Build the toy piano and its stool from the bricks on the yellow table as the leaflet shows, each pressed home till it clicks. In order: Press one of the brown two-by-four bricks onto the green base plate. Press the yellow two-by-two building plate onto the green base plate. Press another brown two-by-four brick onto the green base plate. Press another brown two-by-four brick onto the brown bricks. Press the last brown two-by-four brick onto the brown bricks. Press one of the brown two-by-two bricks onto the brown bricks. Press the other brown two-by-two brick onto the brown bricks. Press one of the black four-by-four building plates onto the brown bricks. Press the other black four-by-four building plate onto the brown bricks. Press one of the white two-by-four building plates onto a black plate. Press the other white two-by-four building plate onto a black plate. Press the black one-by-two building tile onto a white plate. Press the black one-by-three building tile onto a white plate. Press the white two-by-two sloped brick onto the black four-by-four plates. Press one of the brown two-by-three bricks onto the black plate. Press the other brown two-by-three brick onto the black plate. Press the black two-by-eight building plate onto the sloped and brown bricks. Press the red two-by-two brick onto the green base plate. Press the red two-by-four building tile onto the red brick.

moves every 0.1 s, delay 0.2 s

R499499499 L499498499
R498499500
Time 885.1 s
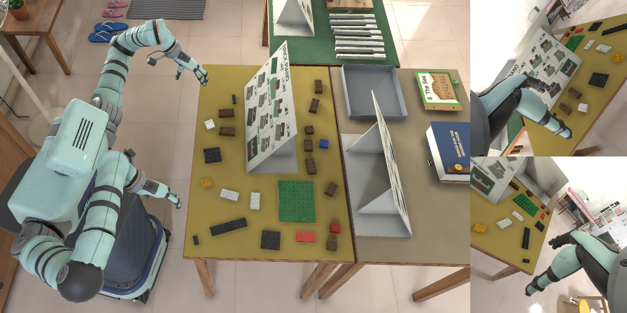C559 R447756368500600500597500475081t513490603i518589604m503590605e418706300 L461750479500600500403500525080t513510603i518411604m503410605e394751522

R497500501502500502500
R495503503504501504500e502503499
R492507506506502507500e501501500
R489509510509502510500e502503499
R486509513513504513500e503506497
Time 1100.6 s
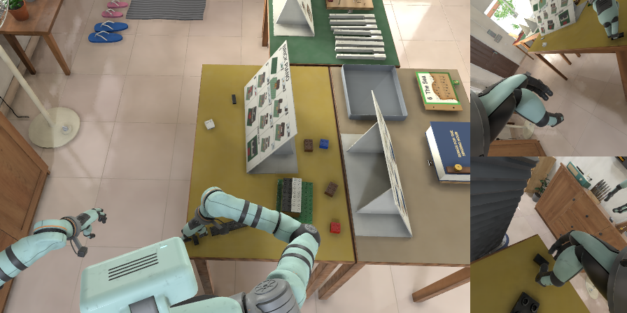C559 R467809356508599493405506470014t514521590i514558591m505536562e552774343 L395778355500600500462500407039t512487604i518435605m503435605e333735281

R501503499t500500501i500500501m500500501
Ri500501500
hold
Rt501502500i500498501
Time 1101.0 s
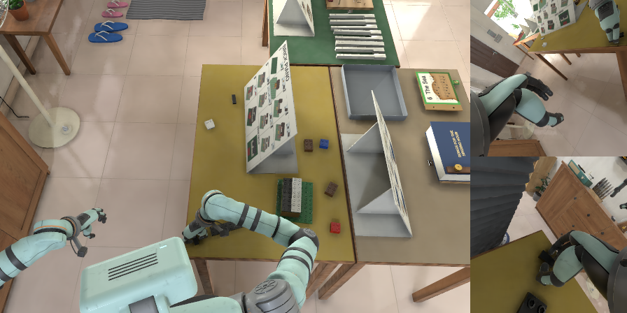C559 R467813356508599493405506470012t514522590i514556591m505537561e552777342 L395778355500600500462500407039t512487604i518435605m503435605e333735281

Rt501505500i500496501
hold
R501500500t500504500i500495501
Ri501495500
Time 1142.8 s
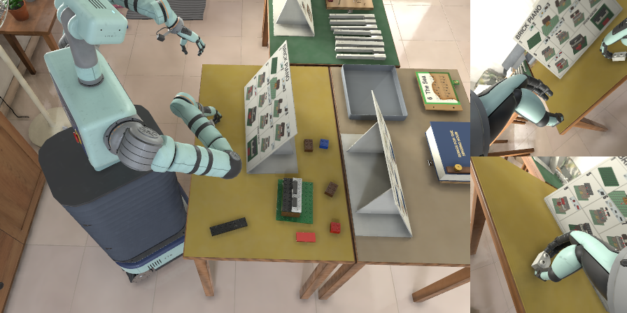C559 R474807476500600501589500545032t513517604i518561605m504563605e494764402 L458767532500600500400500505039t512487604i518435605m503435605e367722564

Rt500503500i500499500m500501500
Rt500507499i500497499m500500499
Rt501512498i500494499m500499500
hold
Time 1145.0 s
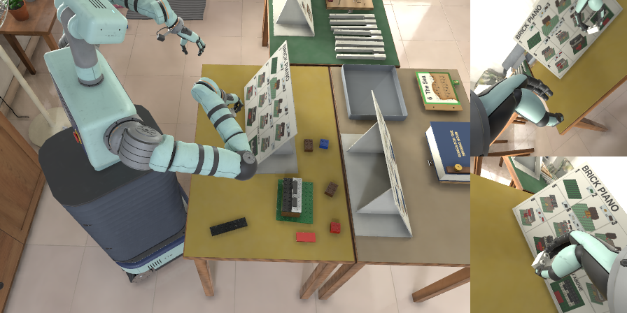C559 R498781471500600501589500546027t513520604i518559606m504560605e506746391 L458767532500600500400500505039t512487604i518435605m503435605e367722564

R538454476499495499500
R536453474500495500500
R534453472500494500500
R531454469500492500500
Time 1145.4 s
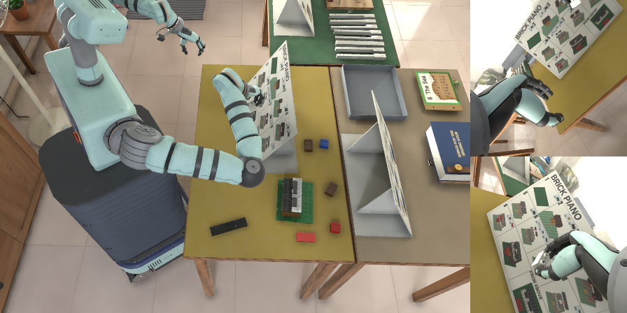C559 R515760462500600500586500551027t513520604i518559606m504560605e509732378 L458767532500600500400500505039t512487604i518435605m503435605e367722564

R528455466500490500500e493482472
R527457461500488499500e490486471
R526462456500486499500e488489471
R523473449499482500500
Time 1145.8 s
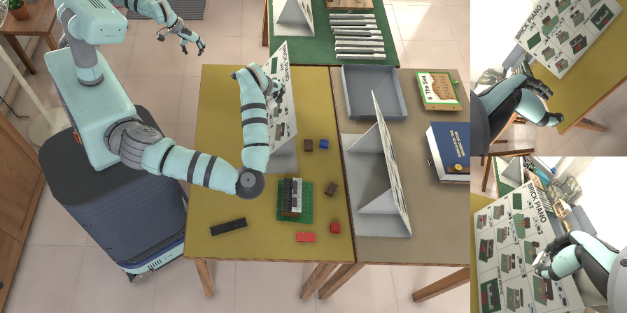C559 R530740449499600501579500562027t513520604i518559606m504560605e507721364 L458767532500600500400500505039t512487604i518435605m503435605e367722564

R520487444499479500500
R515502442500477499500e478508467
R510517443499477500500e479517472
R507532448499478500500
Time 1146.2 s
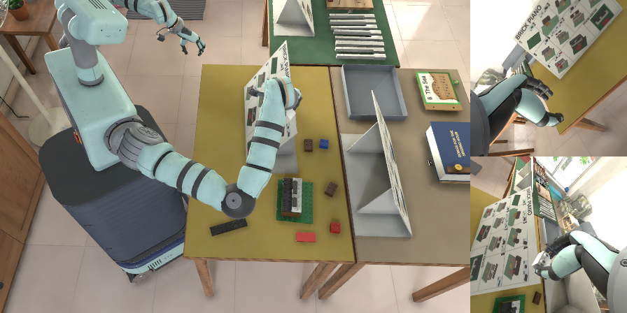C559 R541728427500600501559499580027t513520604i518559606m504560605e500717348 L458767532500600500400500505039t512487604i518435605m503435605e367722564

R503545457499481500500
R501554470498487500500
R499560482498491500500e488542499
R498563486499493501500
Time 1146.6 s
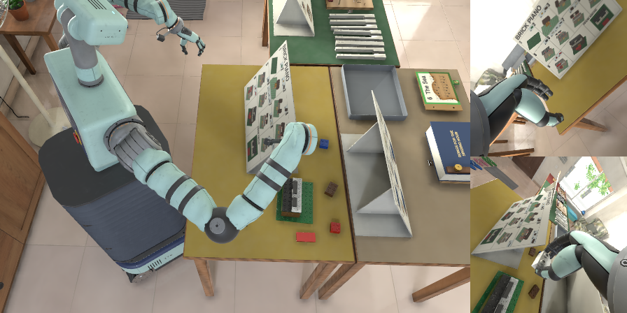C559 R545741404500600502530498595027t513520604i518559606m504560605e490727337 L458767532500600500400500505039t512487604i518435605m503435605e367722564

R498562487499494501500
R497556488499495500500
R497548489499495499500
R498536492499496500500
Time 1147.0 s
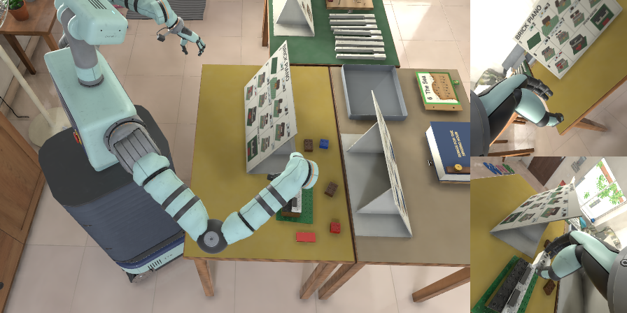C559 R545765398500600502519498598027t513520604i518559606m504560605e484745336 L458767532500600500400500505039t512487604i518435605m503435605e367722564

R499524495499498500500
R499515498
R498509500
R498505500
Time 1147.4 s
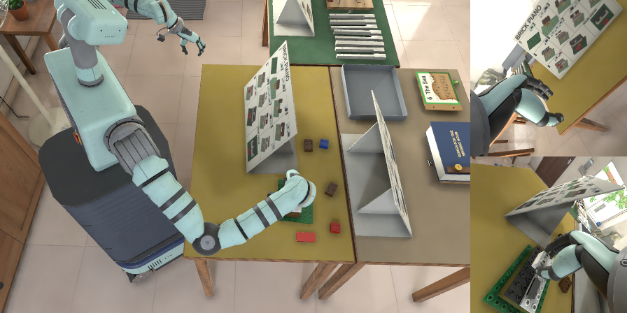C559 R545786393500600501512499599027t513520604i518559606m504560605e480754338 L458767532500600500400500505039t512487604i518435605m503435605e367722564

R499502500
R499500500
R499499500
hold
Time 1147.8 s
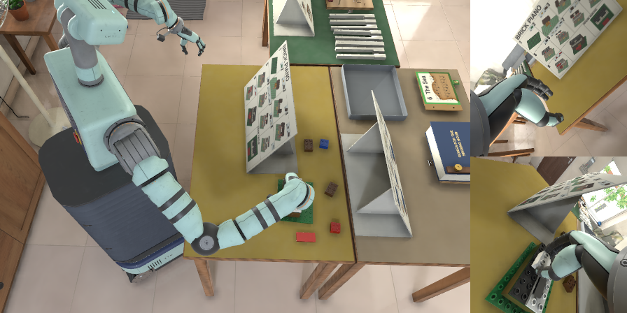C559 R545790393500600501512499599027t513520604i518559606m504560605e479756339 L458767532500600500400500505039t512487604i518435605m503435605e367722564

hold
hold
R499498500500499500500
hold
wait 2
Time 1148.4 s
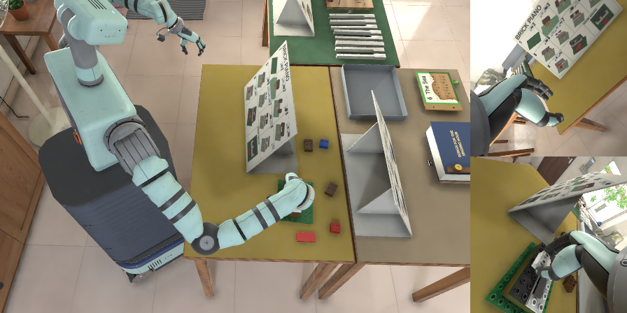C559 R545790393500600501512499599027t513520604i518559606m504560605e480756339 L458767532500600500400500505039t512487604i518435605m503435605e367722564

hold
hold
hold
R498498501
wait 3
R498501501500501500500e499506504
R498503503e498507504
